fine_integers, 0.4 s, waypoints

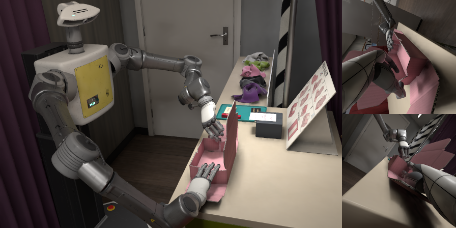R 655 -172 825, 1 58 -82, 0 82 58, 40, tips 30 104 101, 28 156 103, 5 166 110, -20 161 100. L 643 94 919, 61 6 -79, -12 99 -1, 16, tips 16 -28 123, 18 -73 124, 6 -47 79, -11 -44 70. Base. Camera 995 -1055 1581, -41 81 -41, 91 42 -7
65455,-17187,82503,100,29901,9475,4049,3042,10430,10072,2805,15628,10262,503,16571,10981,-1971,16071,9960,64303,9416,91882,-1580,24709,348,1614,1589,-2772,12250,1801,-7345,12370,641,-4668,7907,-1080,-4385,6976,0,0,0

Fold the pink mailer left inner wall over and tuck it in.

65231,-17187,81297,-43,30192,8844,2495,3004,10430,10076,3557,14689,11308,501,16557,11020,-2360,14241,11840,62174,11585,96470,-2798,28317,-2025,1655,1620,-2734,12278,1799,-7365,12378,621,-4685,7951,-1084,-4309,7072,-2,-8,-4
